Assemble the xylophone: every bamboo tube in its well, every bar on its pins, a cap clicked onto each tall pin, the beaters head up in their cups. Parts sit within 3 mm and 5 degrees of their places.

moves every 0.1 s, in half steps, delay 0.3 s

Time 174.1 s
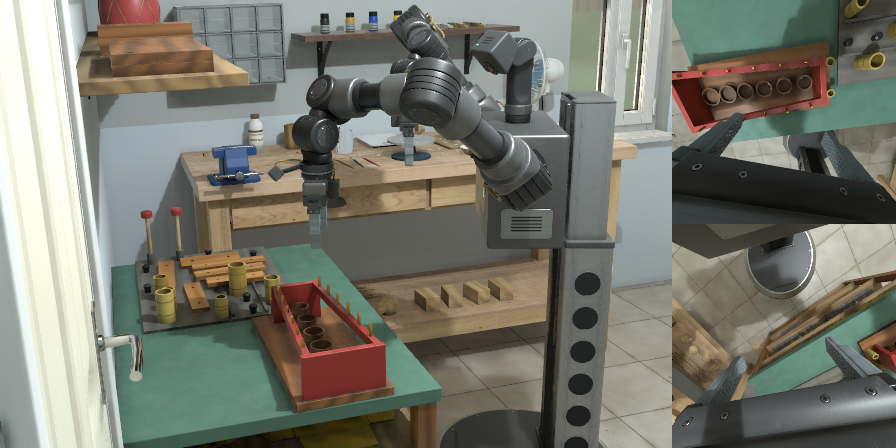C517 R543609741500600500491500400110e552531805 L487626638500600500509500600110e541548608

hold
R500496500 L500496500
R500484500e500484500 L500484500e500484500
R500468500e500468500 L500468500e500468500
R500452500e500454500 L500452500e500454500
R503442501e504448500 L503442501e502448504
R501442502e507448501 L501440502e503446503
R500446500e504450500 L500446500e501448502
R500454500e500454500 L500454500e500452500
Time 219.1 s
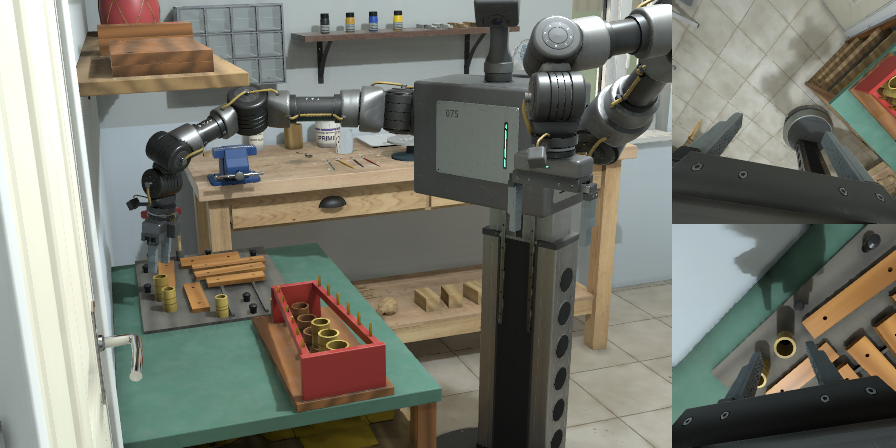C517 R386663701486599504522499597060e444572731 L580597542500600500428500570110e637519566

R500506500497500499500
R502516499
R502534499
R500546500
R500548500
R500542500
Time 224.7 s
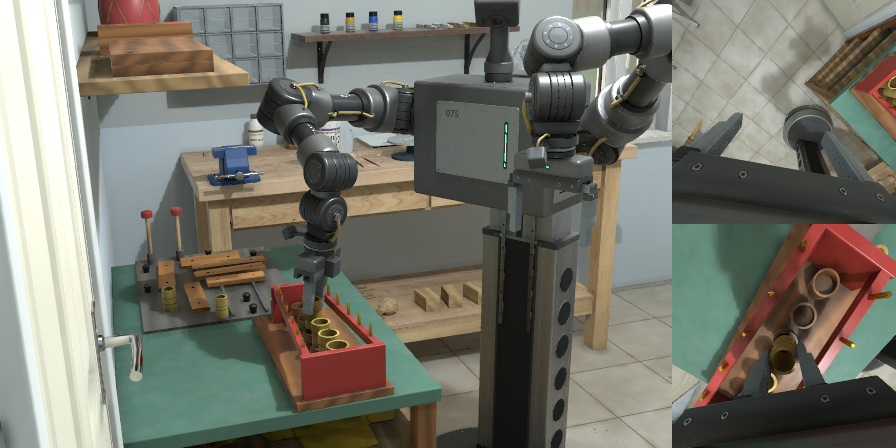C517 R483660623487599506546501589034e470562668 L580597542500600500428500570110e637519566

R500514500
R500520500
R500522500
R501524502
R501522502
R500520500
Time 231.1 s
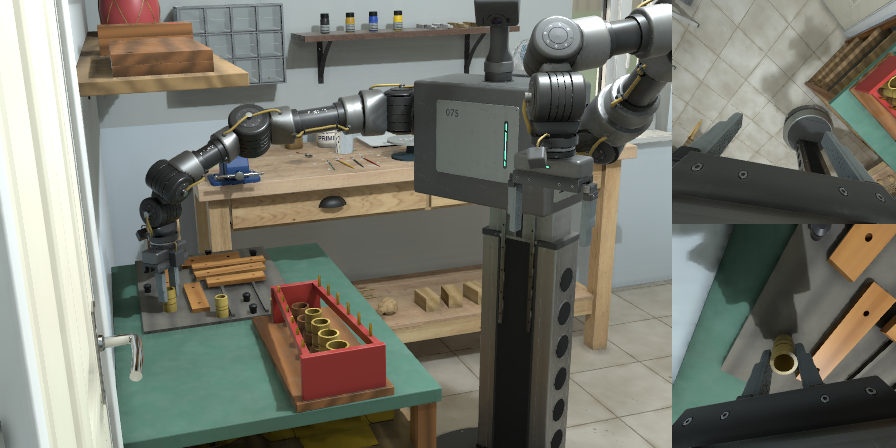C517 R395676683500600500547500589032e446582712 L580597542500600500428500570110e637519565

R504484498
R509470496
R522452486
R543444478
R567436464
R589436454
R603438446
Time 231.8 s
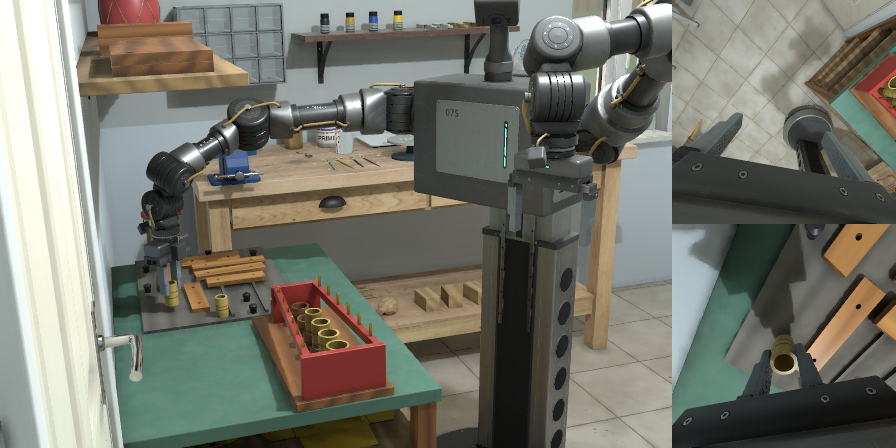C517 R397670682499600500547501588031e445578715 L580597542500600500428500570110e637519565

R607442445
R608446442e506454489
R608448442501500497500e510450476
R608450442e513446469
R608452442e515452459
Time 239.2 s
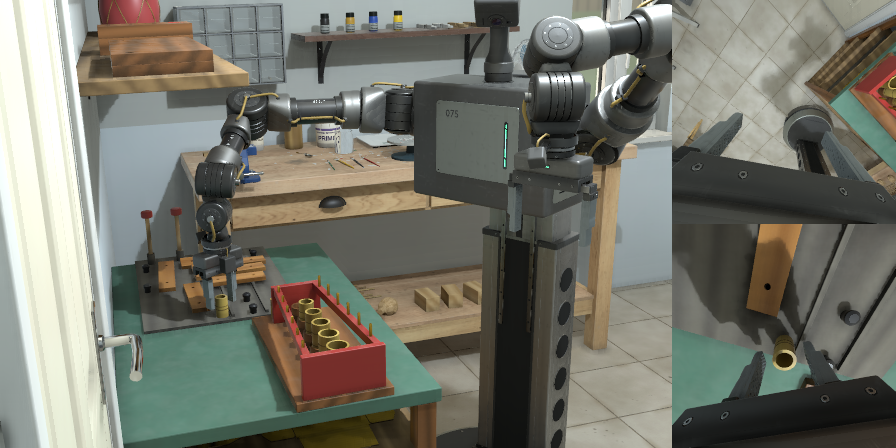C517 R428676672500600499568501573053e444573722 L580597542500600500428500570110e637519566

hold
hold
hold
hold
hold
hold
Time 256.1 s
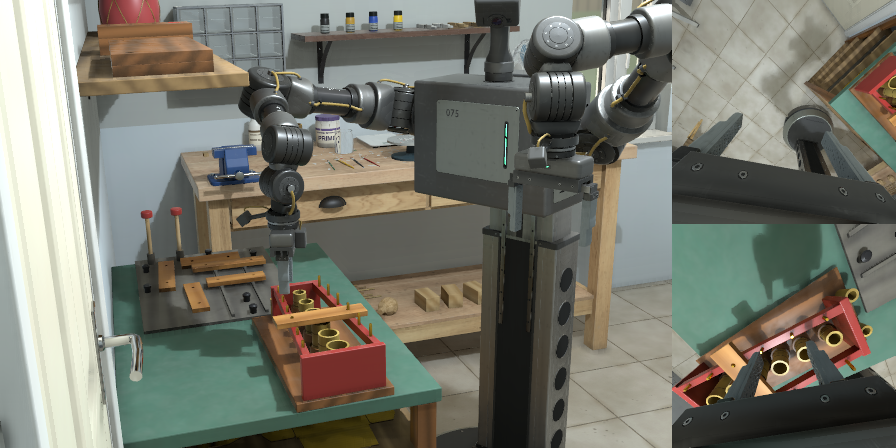C517 R469649629500600500504500600060e457557687 L580597542500600500428500570110e637519565

R423520586500544500500e471514586
R423524586500544500500e475514586
R424528588500544500500
R423530586501544502500
R424532588501544502500
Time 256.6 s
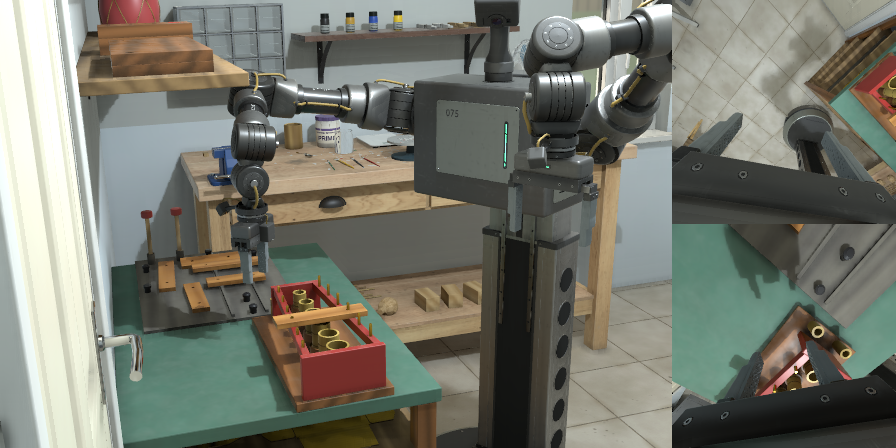C517 R451651649500600500538500592060e448560708 L580597542500600500428500570110e637519566

R423534586500542500500
R423536586500542500500
R423536586500542500500
R423536586501544502500
R425534585501544502500
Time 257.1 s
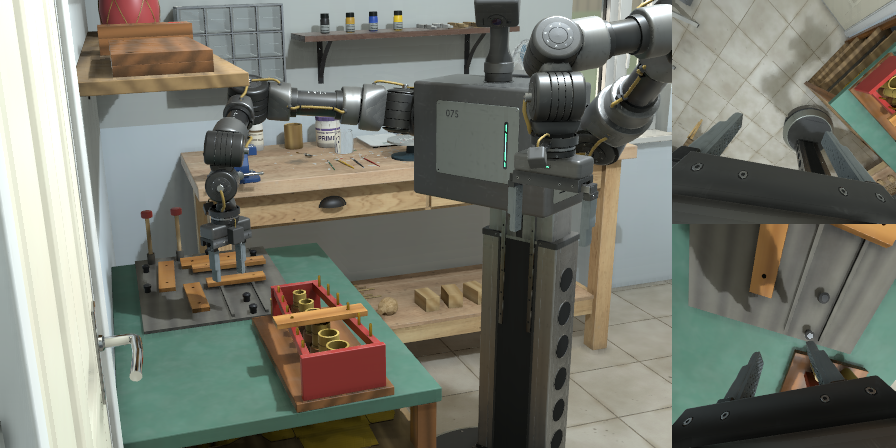C517 R434658670500600500568500573060e444566727 L580597542500600500428500570110e637519566

R433534578501540502500
R441532568500534500500
R455530549500524500500
R470526532500516500500
R485520515501508502500
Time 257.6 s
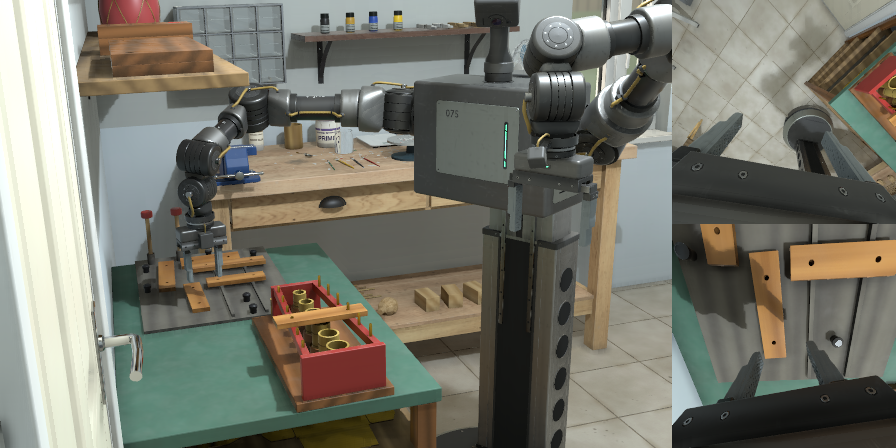C517 R414667692500600500591500542060e444572739 L580597542500600500428500570110e637519566

R494516507
R500510500
hold
hold
hold
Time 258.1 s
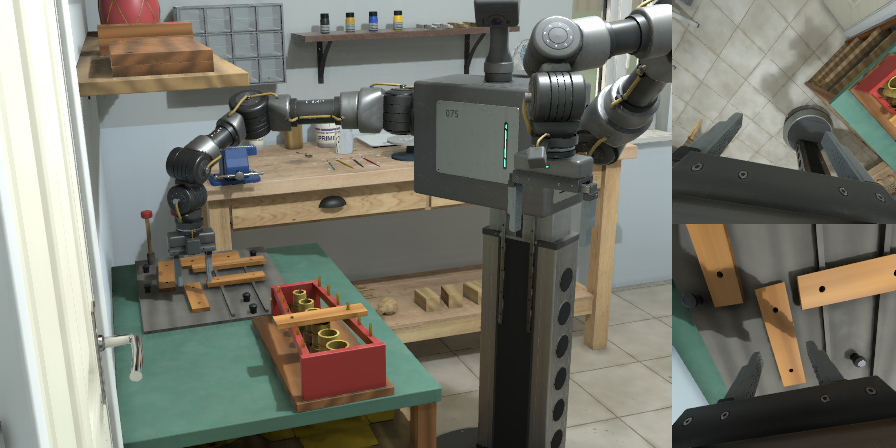C517 R408673699500600500595500530060e444577741 L580597542500600500428500570110e637519566

R500510500
R502522499497498499500
R502532499
R499536498
R499534498
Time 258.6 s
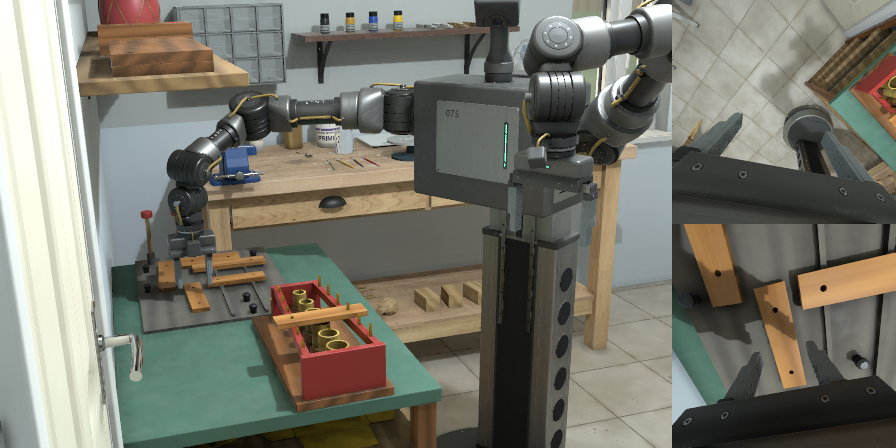C517 R408675699499600500595500530060e444577740 L580597542500600500428500570110e637519566

R500532500
R500518500
R500508500
hold
R501500502500500500474
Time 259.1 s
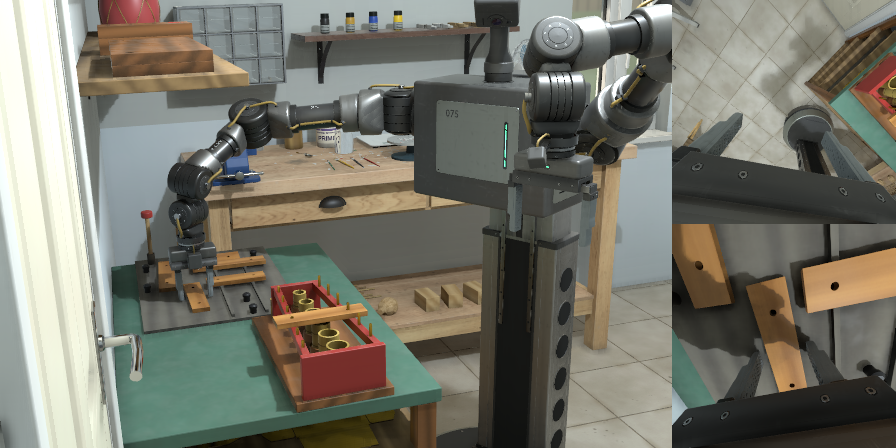C517 R408683699500600499595500531060e444582739 L580597542500600500428500570110e637519566

hold
hold
hold
hold
hold
R500500500501500502492
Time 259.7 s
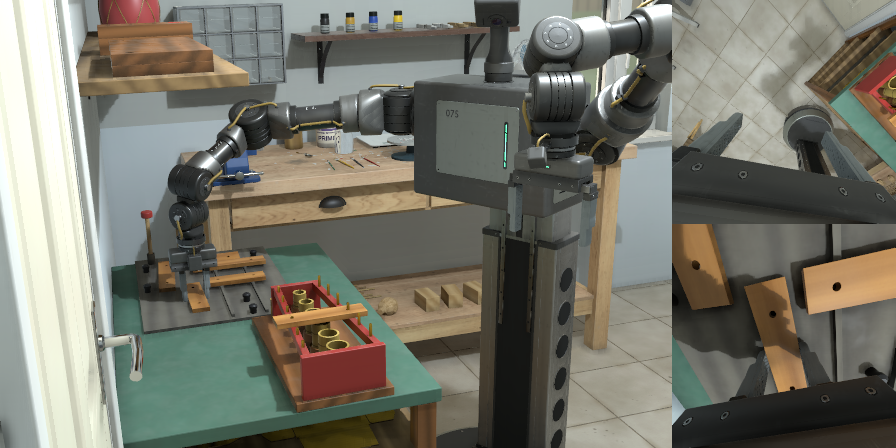C517 R408683699500600499595500531042e444582738 L580597542500600500428500570110e637519566

hold
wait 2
R501486497e500488500
R506472493500498500500e498474501
R516454482500492500500e497468503
R530448473502482499500e498468501
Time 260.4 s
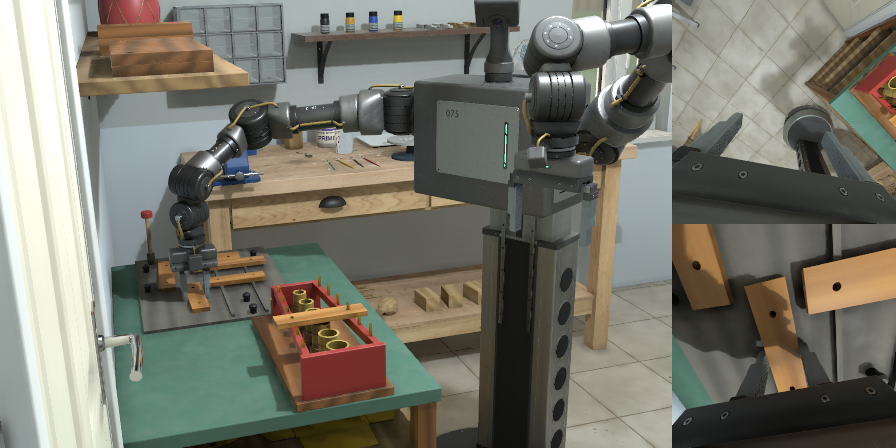C517 R408683699499600499595501531041e444582739 L580597542500600500428500570110e637519566

R546440455500472500500e498464496 Le500500500
R559438443501466497500
R566434434499462498500
R571440432502460499500
R571440432500458500500
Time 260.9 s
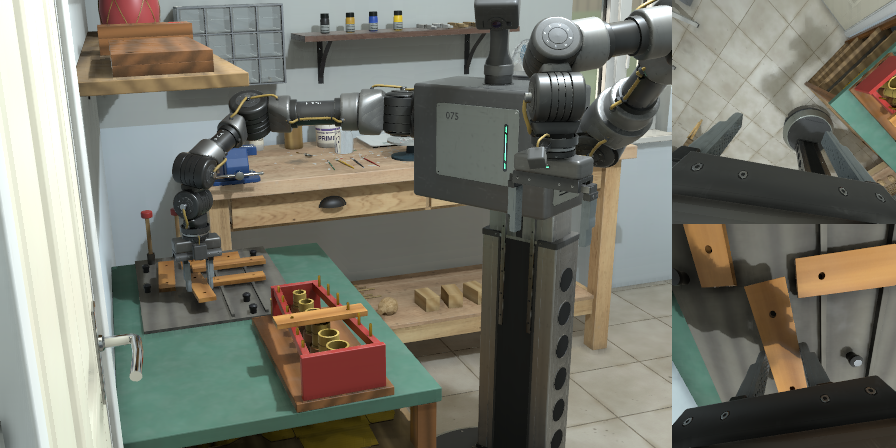C517 R413674694499600500592501540041e444576739 L580598542500600500428500570110e637520566

R571440432500458500500
R571444432499458498500
R570448430499458498500e507458445
R570454430502458499500
R570460430502460499500e515450431
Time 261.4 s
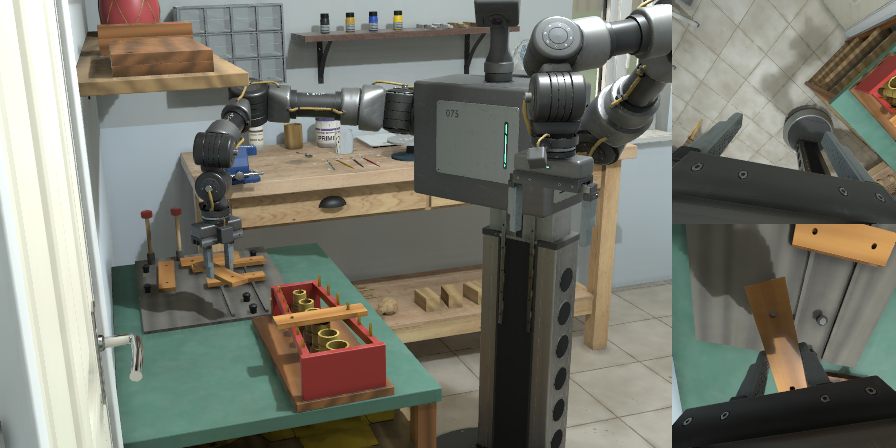C517 R428659678499600500574501567041e444567733 L580597542500600500428500570110e637519566

R570468430500460500500e517458430
R571476432500458500500e518468430
R571482432500458500500e519478431
R569486432500458500500
R569492430499460498500
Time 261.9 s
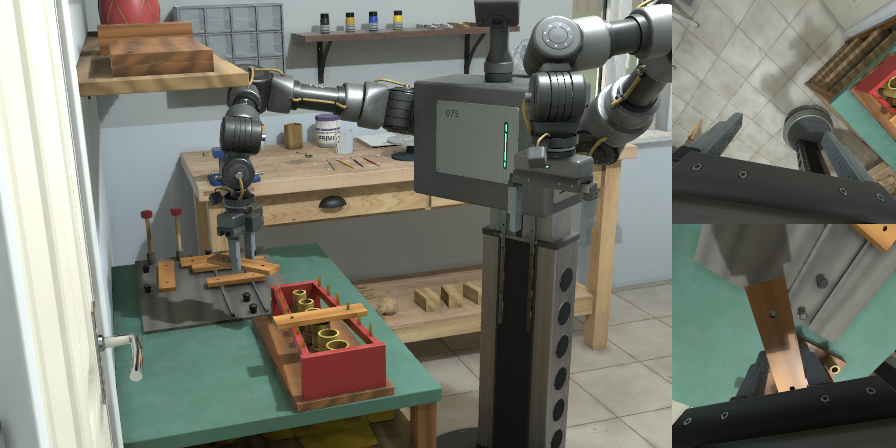C517 R445649662500600500548500588041e446557718 L580597542500600500428500570110e637519566

R571496432499460498500
R571500432500458500500
R571502432500458500500
R569504432500458500500
R569506432500460500500e545496421
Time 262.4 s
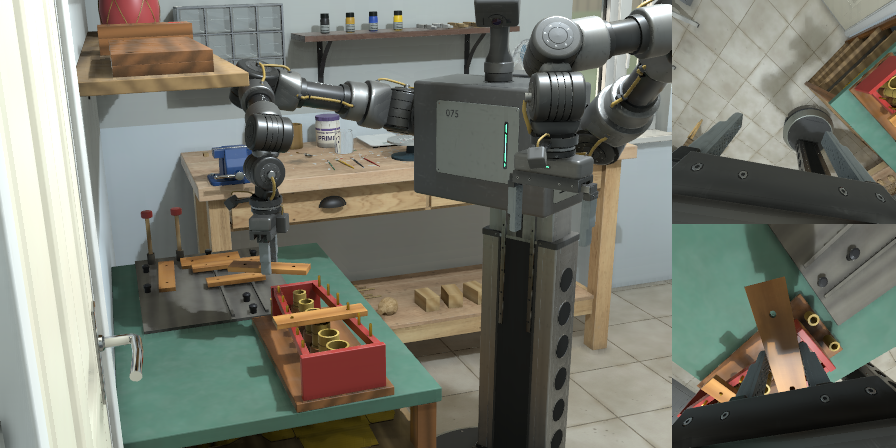C517 R459646647500600500519500598041e451554701 L580597542500600500428500570110e637519566

R565506436500462500500
R557506444500468500500
R540508460500476500500
R526508474498484501500
R511508489
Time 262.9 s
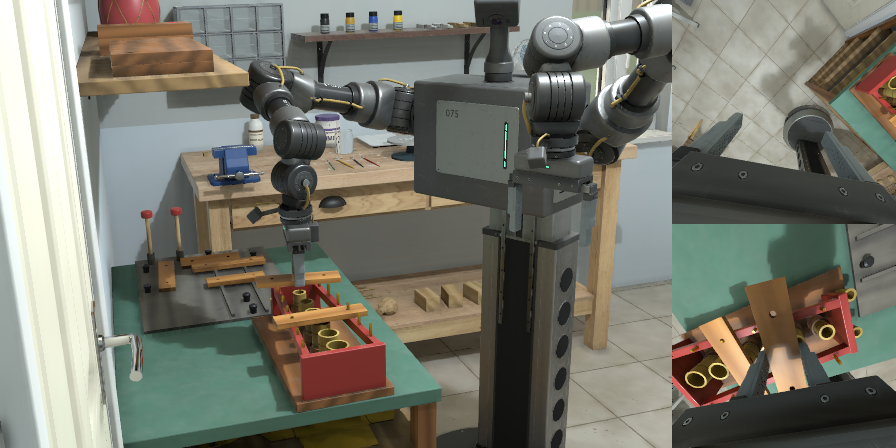C517 R476647631500600500485499599041e461553683 L580597542500600500428500570110e637519566

R505506496
R500506500
R500504500
hold
hold
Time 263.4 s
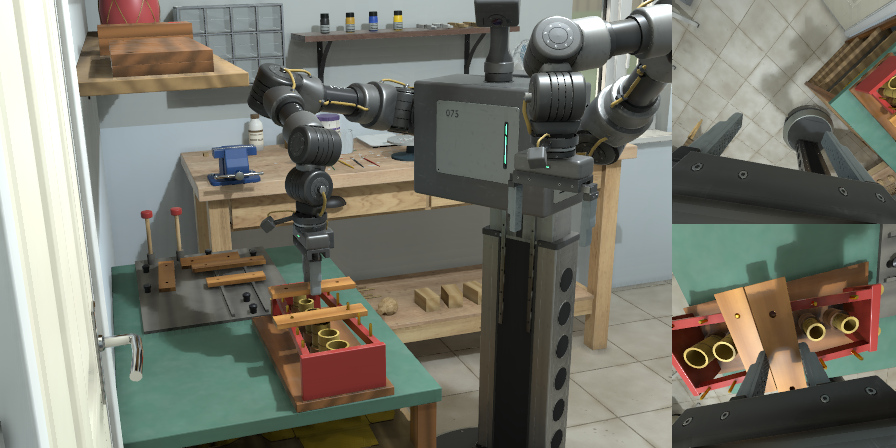C517 R483649623500600500470500595041e465555676 L580597542500600500428500570110e637519566

hold
R501504502501500497500
R501508502501498497500
R501514502
R501520502
R502524499
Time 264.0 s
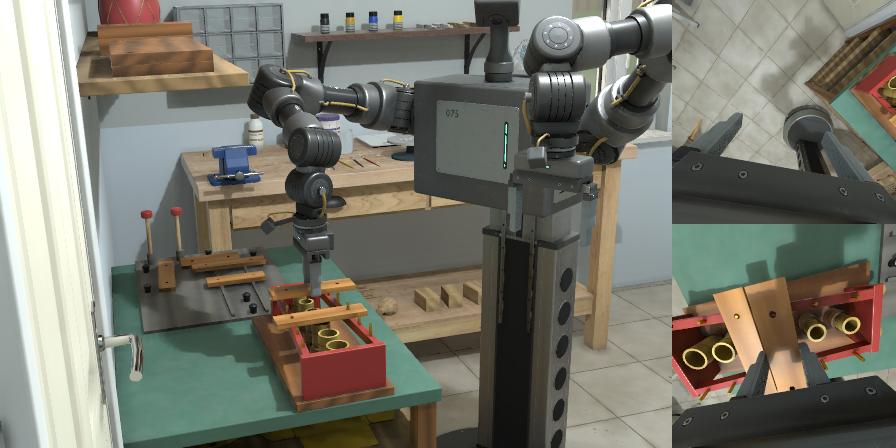C517 R483650623500600500470500595041e465555676 L580597542500600500428500570110e637519566

R500524500
R500522500
R500522500
R500522500
R500520500
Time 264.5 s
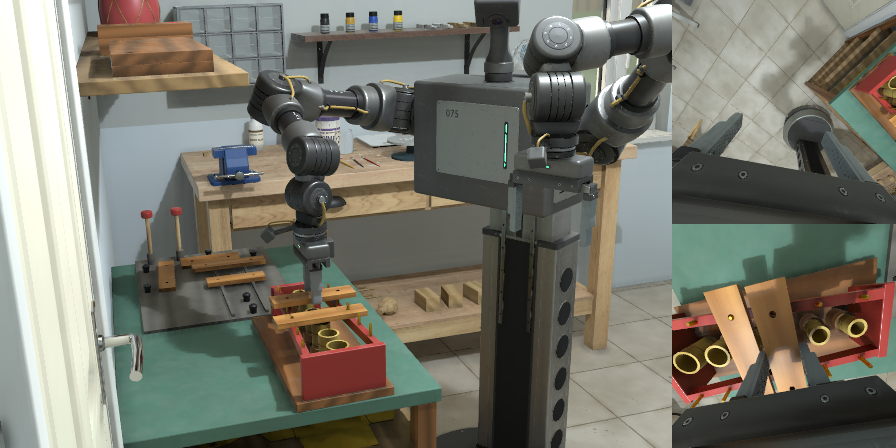C517 R483655623501600500469500595041e465559675 L580597542500600500428500570110e637519566

R501514502
hold
hold
R500504500500500500510
R500504500500500500505
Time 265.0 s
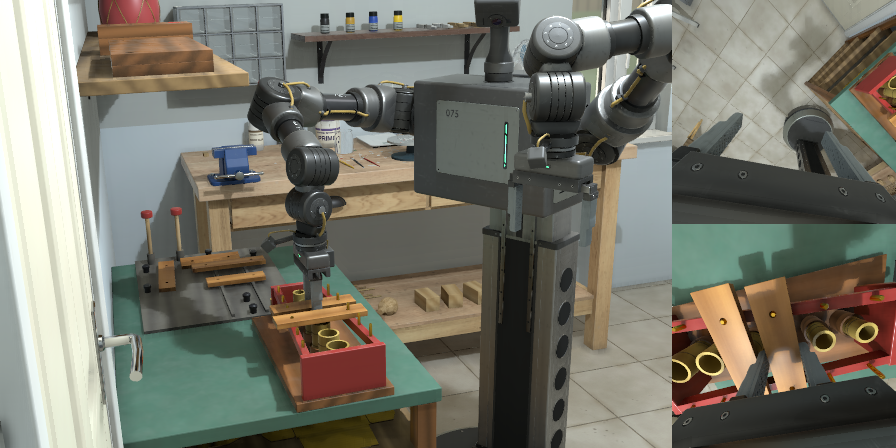C517 R483659623501600500469500595042e464562674 L580597542500600500428500570110e637519566

hold
hold
hold
hold
R501498502
hold
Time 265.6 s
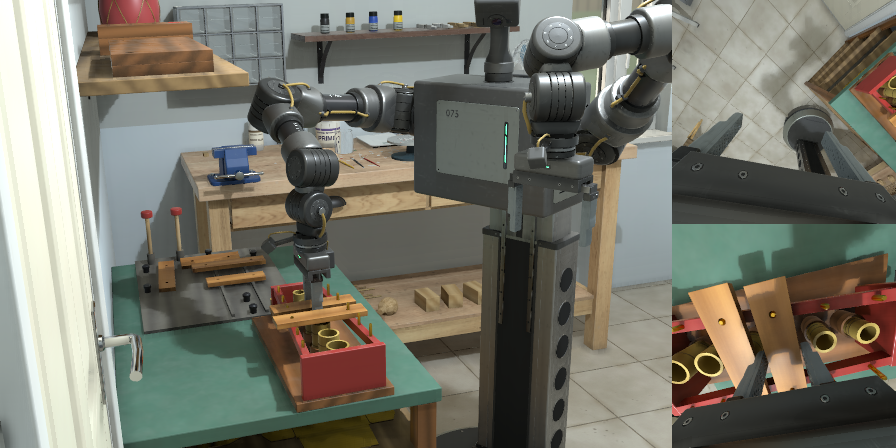C517 R483660623501600500469500595046e464562674 L580597542500600500428500570110e637519566

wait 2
R500486500
R499472503
R496462510
R488464522500500500514
R475470545e476470542
R463476567
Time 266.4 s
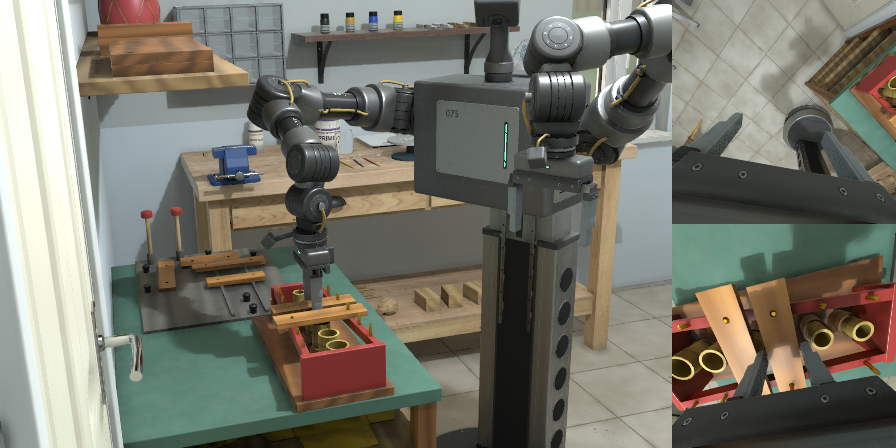C517 R483657623501600500469500595046e464561675 L580597542500600500428500570110e637519566

R452482589502502499500
R444486601
R442492606
R442498606500500500500e459492606
R442504606
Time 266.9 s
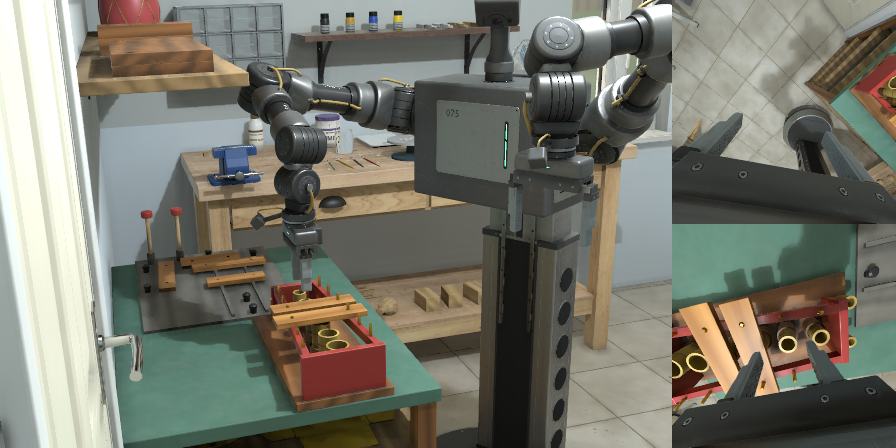C517 R476650637501600500470500595060e458555687 L580597542500600500428500570110e637519565

R442506606500502500500
R442514606
R441518609
R440524607501500502500e485518610
R440526607e491518610
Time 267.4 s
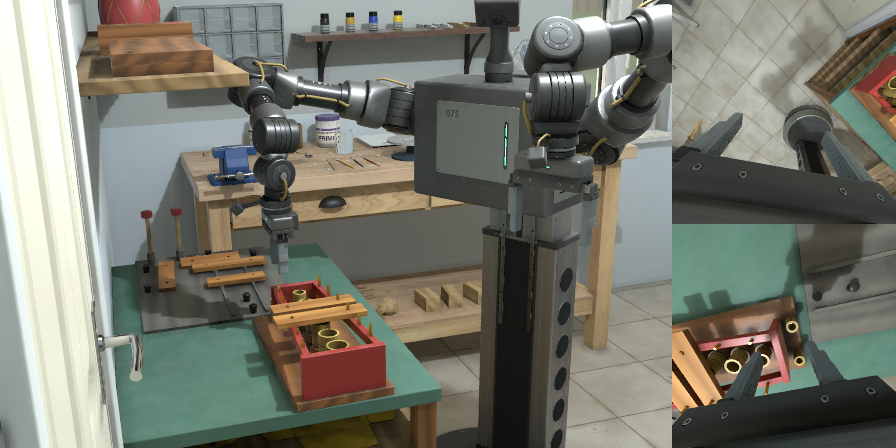C517 R463650662501600500471500596060e448554712 L580597542500600500428500570110e637519566

R444530605
R444532605500502500500e502542614
R442536606e507548612
R440536607
R440534607501502502500
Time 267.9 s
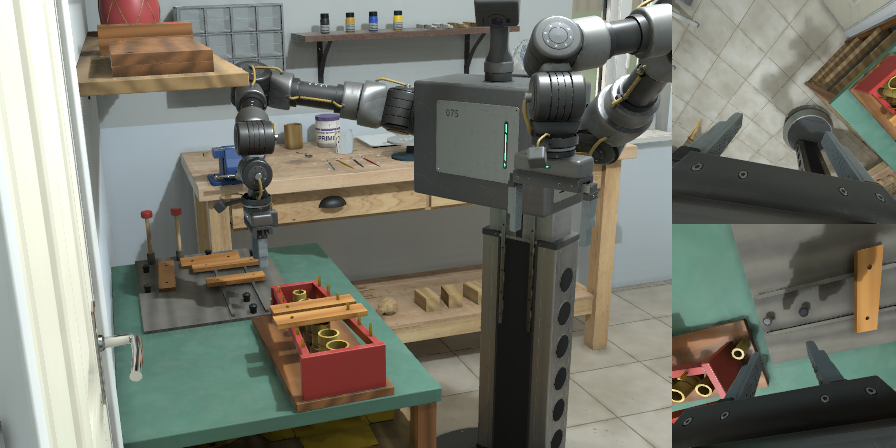C517 R450656685500600500471500596060e445558738 L580597542500600500428500570110e637519565

R443534604e523540592
R449534597
R455532586
R465528562
R477526540
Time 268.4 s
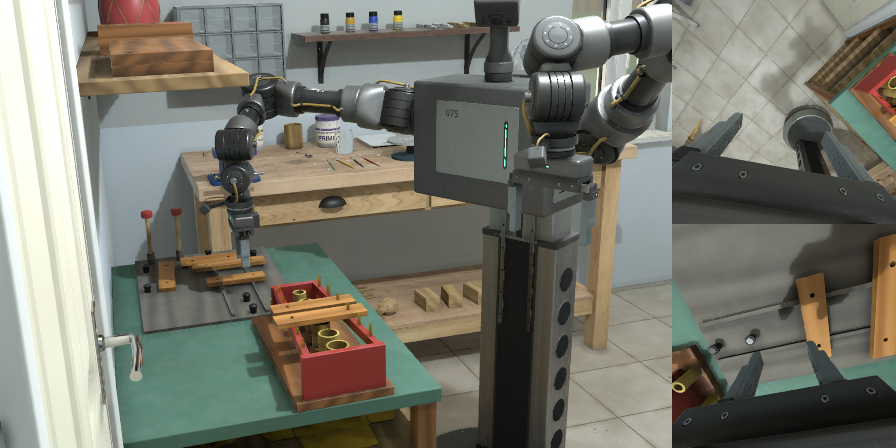C517 R436665712500600500472500596060e449568763 L580597542500600500428500570110e637519566

R490520517
R496516506e500516504
R500510500e499512503
hold
hold
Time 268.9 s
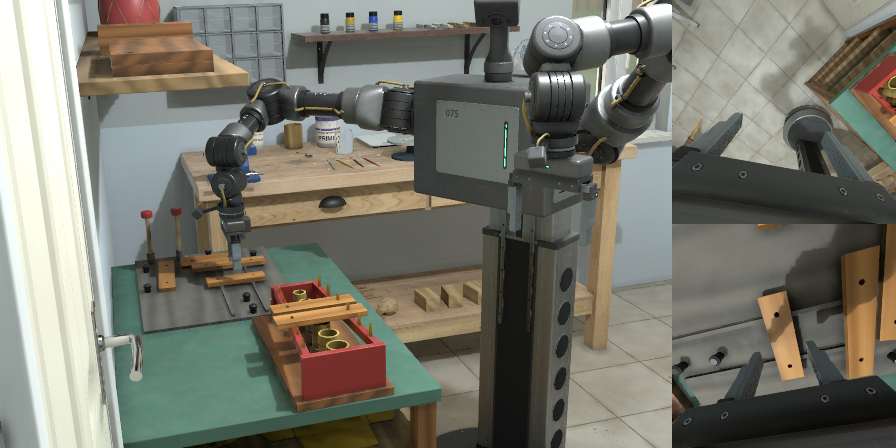C517 R430671723500600500473500596060e452573772 L580597542500600500428500570110e637519566

hold
hold
R500510500
R500522500
R500534500499500498500
R500536500
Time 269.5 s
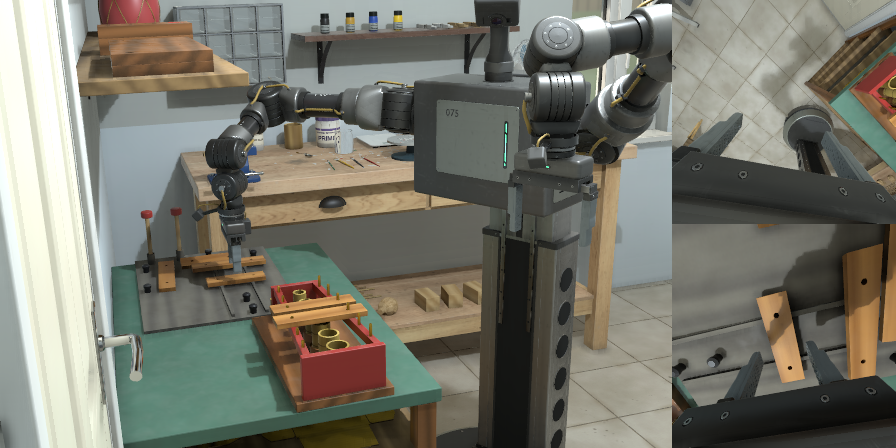C517 R430672723499600500473500596060e452575772 L580597542500600500428500570110e637519565

R500534500
R500528500
R499518498
hold
hold
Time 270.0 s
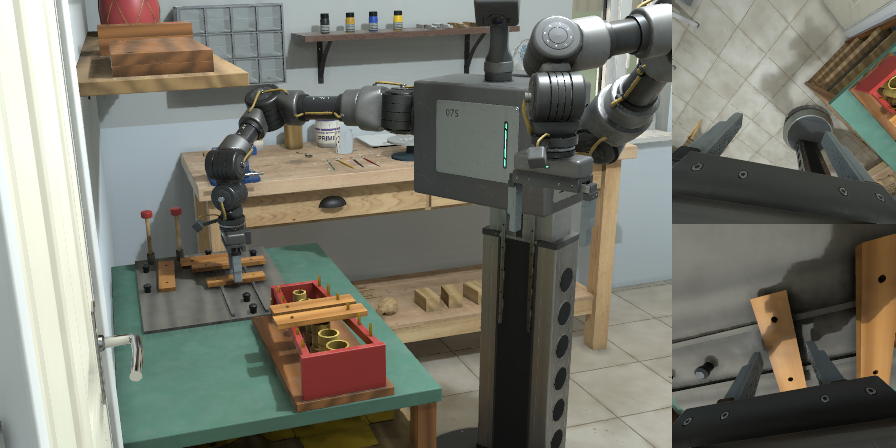C517 R430680723500600500473500596060e451577770 L580597542500600500428500570110e637519565

R501498502498500501474
hold
hold
hold
hold
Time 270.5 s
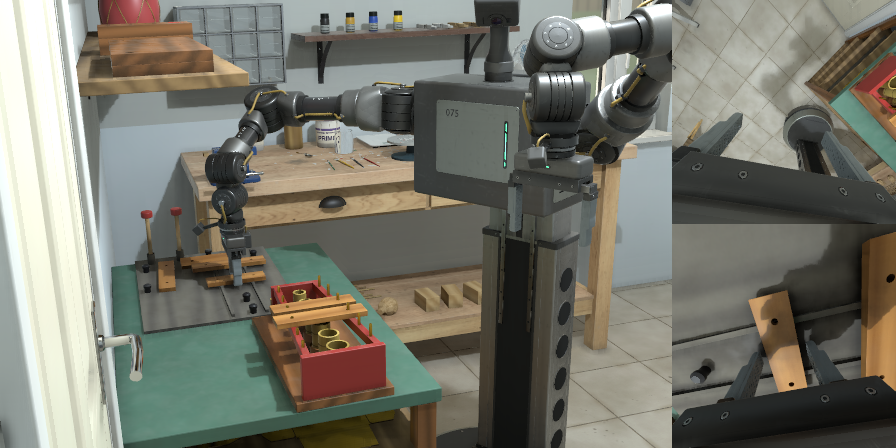C517 R430681724500600499473501596056e451578770 L580597542500600500428500570110e637519565

hold
R499500498500500500492
hold
R500500500
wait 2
R501490497
R506478493
R514466477
R528460458
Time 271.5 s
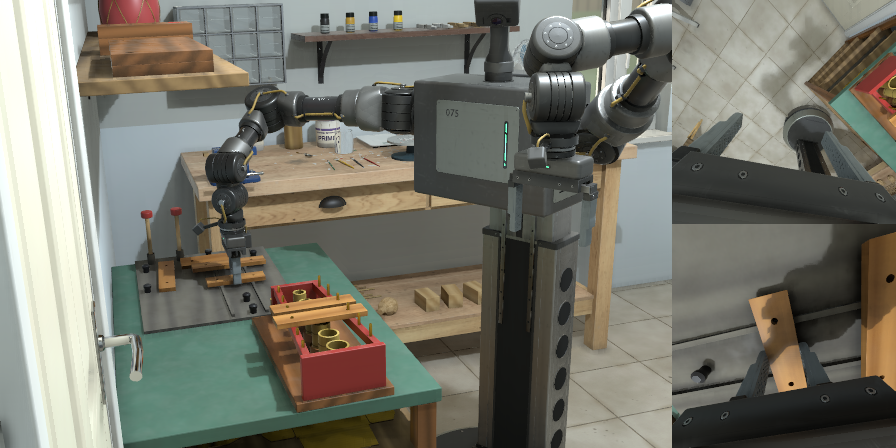C517 R430681723500600499473501596041e451578770 L580597542500600500428500570110e637519565

R543454432
R555450412502498499500e478474442
R561450401e475472424
R564450398e476470415
R566452397500500500500e480474409
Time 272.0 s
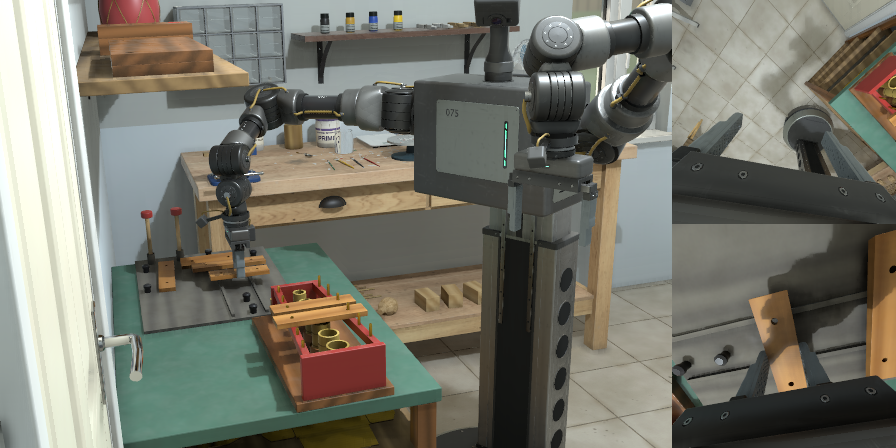C517 R434674716500600499473501596041e450576768 L580597542500600500428500570110e637519565

R566450397e484470398
R567450396500498500500e488468392
R567452396e495462388
R567454396e503452382
R565454395e511448381
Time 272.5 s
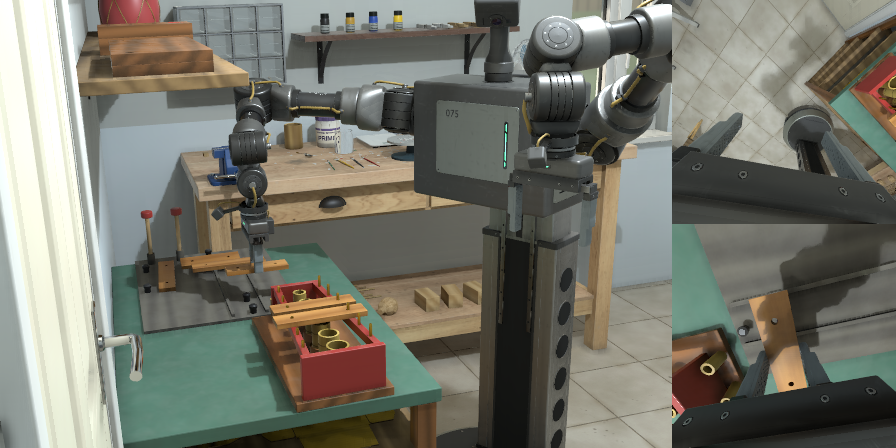C517 R448662693499600500472500596041e445569748 L580597542500600500428500570110e637519566

R566458397500498500500e519452379
R565466400
R560474406
R552484418
R538494441
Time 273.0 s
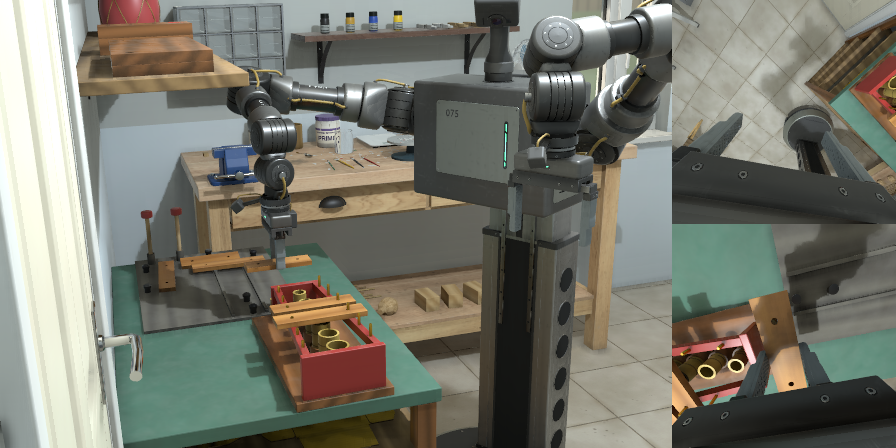C517 R462652671499600500471500596041e446559721 L580597542500600500428500570110e637519566

R525500461
R512506482
R504508494
R498508501
R498506501
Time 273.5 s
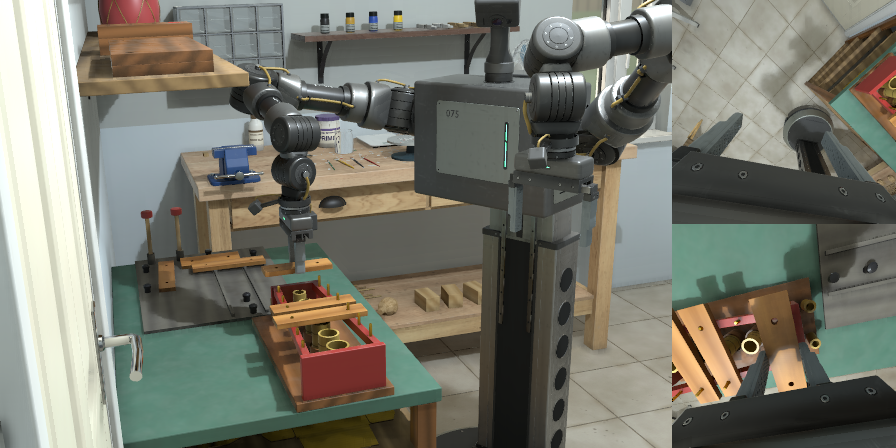C517 R474648651499600500470499596041e451556702 L580597542500600500428500570110e637519566

hold
hold
hold
R500504500
R500508500
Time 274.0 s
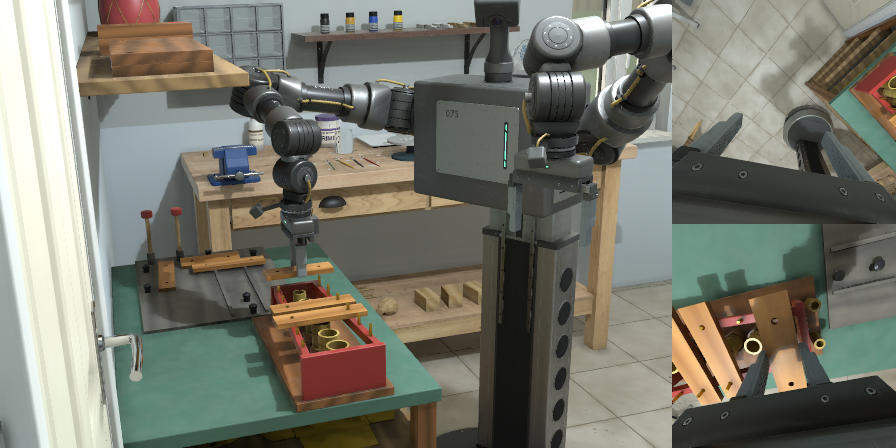C517 R475650650499600500470500595041e451557700 L580597542500600500428500570110e637519566

R500518500
R500524500
R500530500
R500530500
R501530502
R500526500
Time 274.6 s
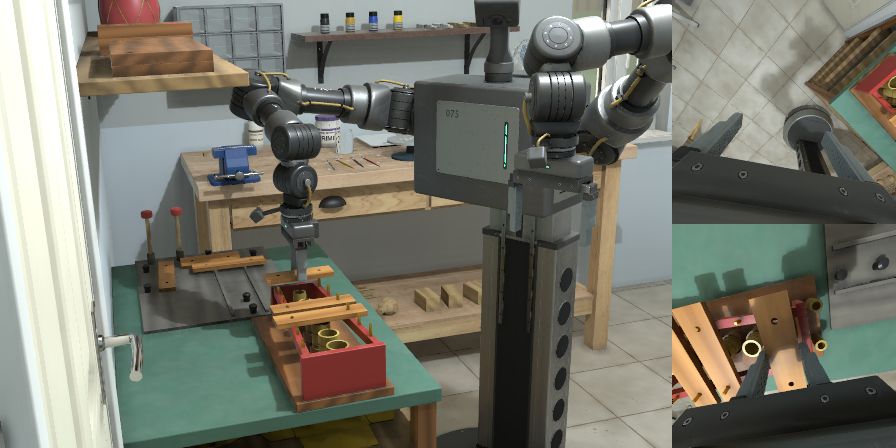C517 R475653650499600500470500595041e451559700 L580597542500600500428500570110e637519566

R500518500
hold
hold
R500502500500500500510
R500502500500500500505
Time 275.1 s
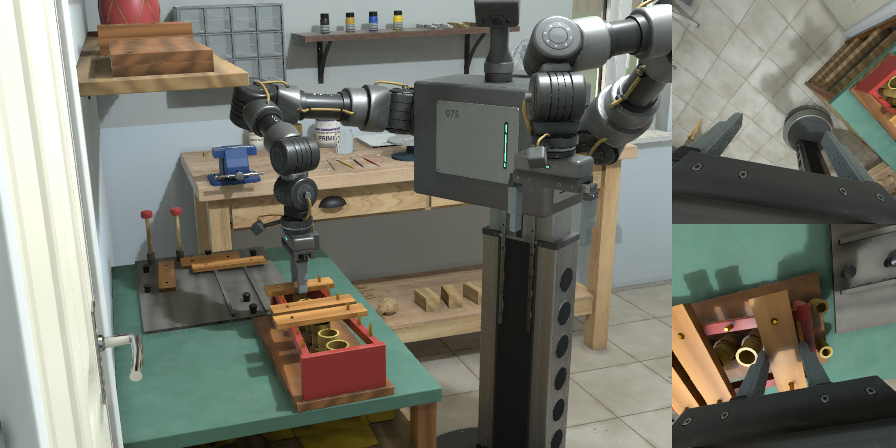C517 R475659650499600500470500595041e450564699 L580597542500600500428500570110e637519566

hold
hold
hold
hold
R500486500
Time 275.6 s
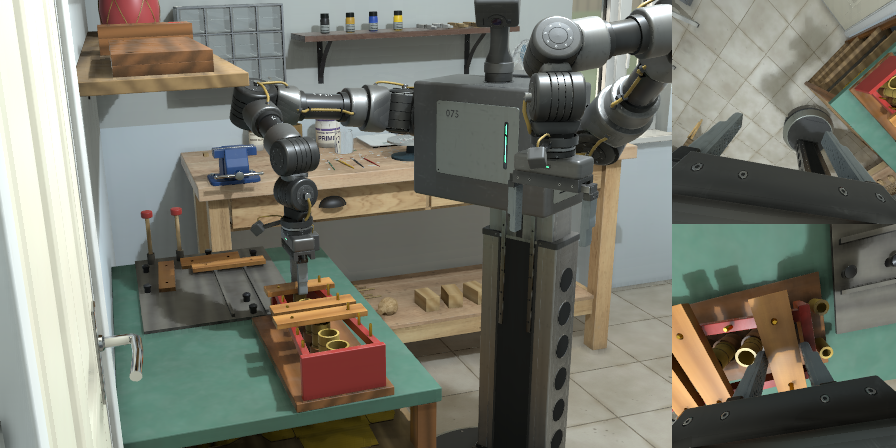C517 R475659650500600500470500595047e450564699 L580597542500600500428500570110e637519566

R501472502
R496464510
R488468524500500500504e494472528
R473476546e487478551
R463484567e479484576
R451494590e476496599
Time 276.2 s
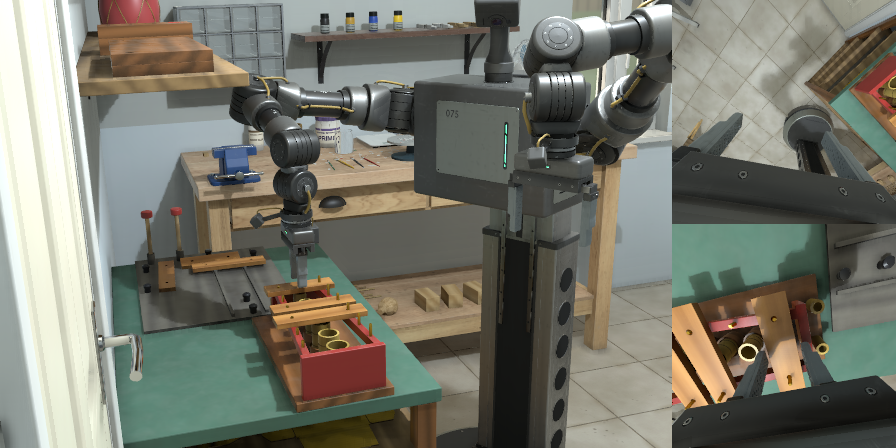C517 R475654651499600500470500595046e450562700 L580597542500600500428500570110e637519566

R443500604e477502616
R441508609e481510622
R439512610500502500500e490514621
R439516610
R439518608
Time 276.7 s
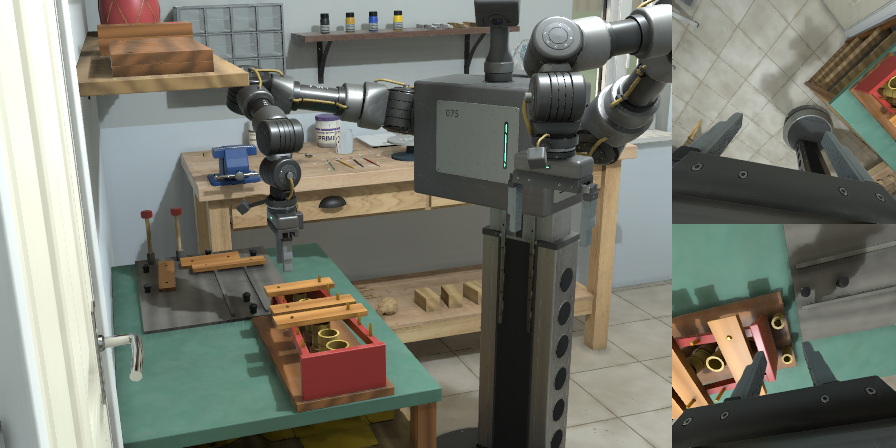C517 R464652669500600500470500595050e446559719 L580597542500600500428500570110e637519565

R441522609
R439526610
R440528607
R439528610
R439528610503502501500
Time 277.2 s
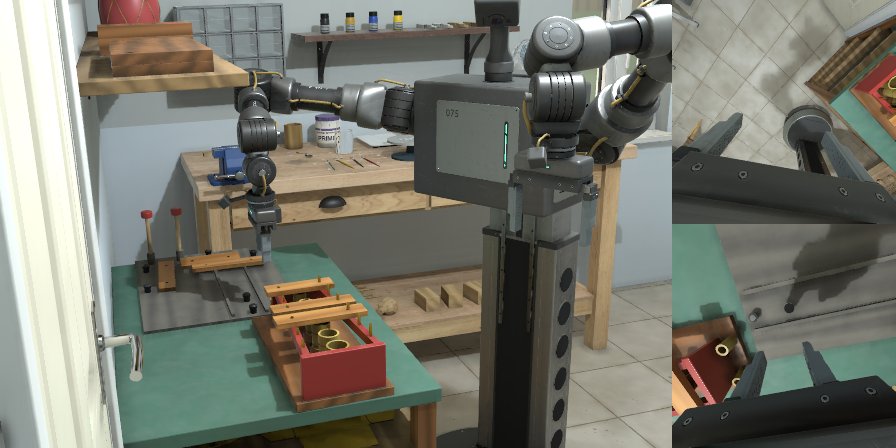C517 R451656695500600500471500596050e446563748 L580597542500600500428500570110e637519566

R439528610
R439528610
R439528610
R440526607498502501500
R440526607
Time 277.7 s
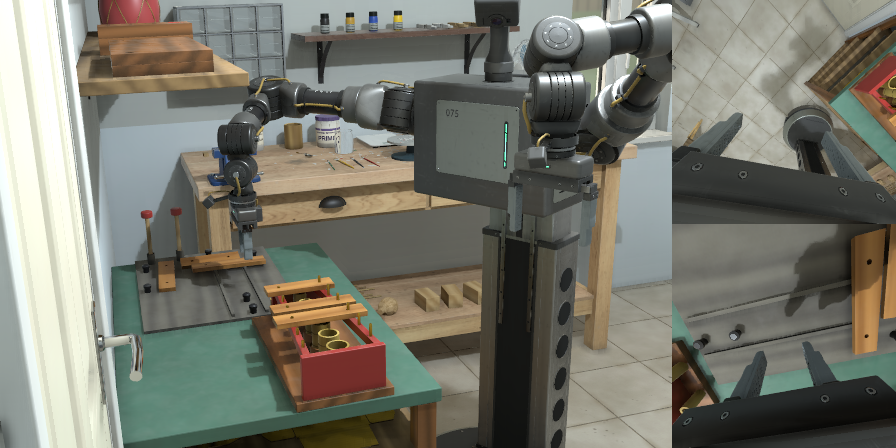C517 R438662718500600500472500596050e452571772 L580597542500600500428500570110e637519566

R444522599
R451520585
R464516560
R478514541
R489510520
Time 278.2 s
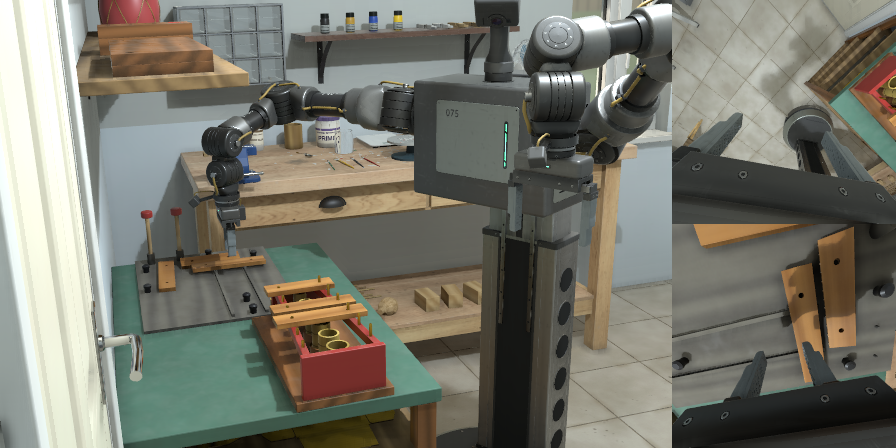C517 R423669745500600499473501596050e460576786 L580597542500600500428500570110e637519565

R496508506
hold
hold
hold
R501502497503500501500
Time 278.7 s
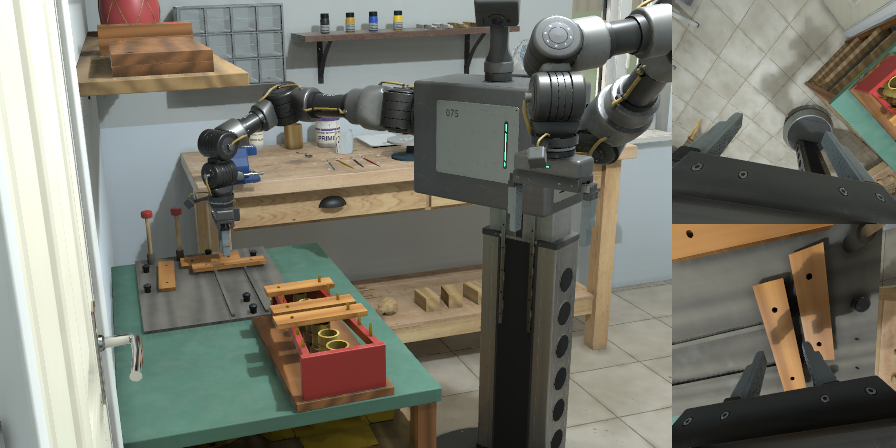C517 R419672752500600499473500596050e462577788 L580597542500600500428500570110e637519565

R502506495
R502516495
R501524497
R500530500
R500532500
R500530500
